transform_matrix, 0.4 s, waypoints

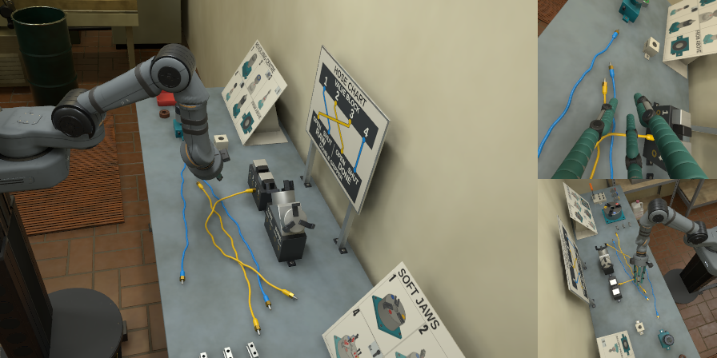R 573 29 102, 28 59 -76, 32 69 65, 38. Base. Camera 325 -1077 1025, 29 72 -63, 95 -29 11
matrix: -0.905 0.321 0.279 0.573 0.425 0.687 0.590 0.029 -0.002 0.652 -0.758 0.102; gripper: 0.038
base: 0.000 0.000 0.000

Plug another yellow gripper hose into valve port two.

matrix: -1.000 -0.007 -0.005 0.546 -0.009 0.670 0.743 0.046 -0.002 0.743 -0.670 0.081; gripper: 0.037
